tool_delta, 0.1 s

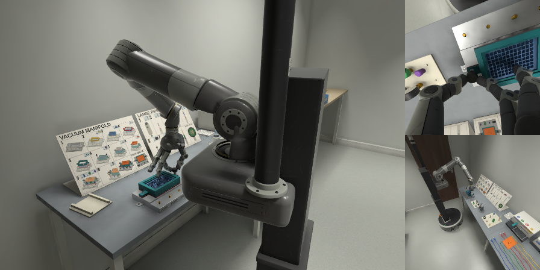R -146 578 1155, 0 100 0, -86 0 -51, 18, tips 0 -23 175, 30 94 176, 0 18 177, -30 109 170. Base. Camera 1467, 0 34 94, 100 1 0

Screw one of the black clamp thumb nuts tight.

R504499499501501501503t500497500i500500500m500502500r500500500 B500500500
